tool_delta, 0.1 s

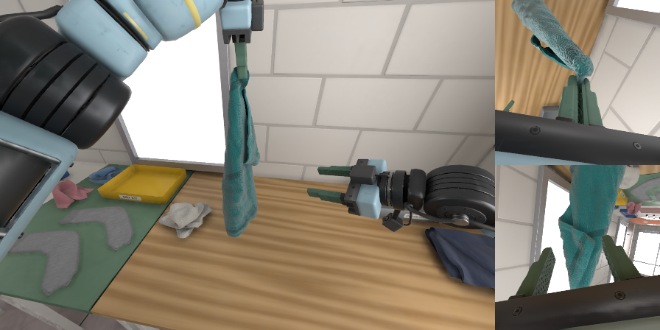R 172 245 317, -67 37 65, -55 34 -76, 60. L -11 18 432, 5 91 40, 5 -41 91, 3. Base. Head 8 32. Camera 1402, 0 53 85, 100 0 0

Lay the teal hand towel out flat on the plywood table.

R477506511508503513496 L500501501499500491497 B500500500 E500500
